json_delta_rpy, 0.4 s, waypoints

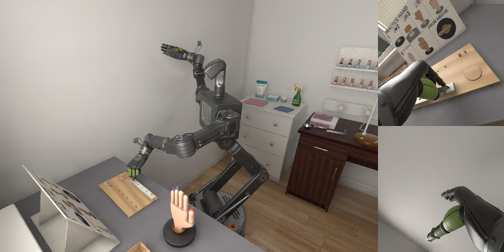R 275 -281 672, 88 39 27, 37 -92 13, 96, tips 15 -12 123, 21 106 124, 4 106 125, -13 107 122, -28 104 102. L 571 177 45, 13 11 -99, -76 -63 -17, 0, tips 15 -37 125, 17 -51 125, 6 -44 74, -10 -40 66, -21 -39 60. Base. Camera 535 1161 789, -25 -87 -42, -96 27 1

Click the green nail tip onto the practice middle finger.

{"right": {"position": {"x": 0.2, "y": 0.1, "z": 0.0}}, "left": {"position": {"x": 0.8, "y": -0.6, "z": 7.6}, "thumb": {"thumb_x": 1.1, "thumb_y": -12.6, "thumb_z": -4.2}, "index": {"index_x": 1.0, "index_y": 7.8, "index_z": -2.9}, "middle": {"middle_x": 0.8, "middle_y": 0.0, "middle_z": -5.3}, "ring": {"ring_x": 0.1, "ring_y": 0.0, "ring_z": -5.2}, "little": {"little_x": 1.0, "little_y": -1.1, "little_z": -5.3}}, "base": {"forward": -0.1, "left": 0.1, "turn_left": 0.0}}
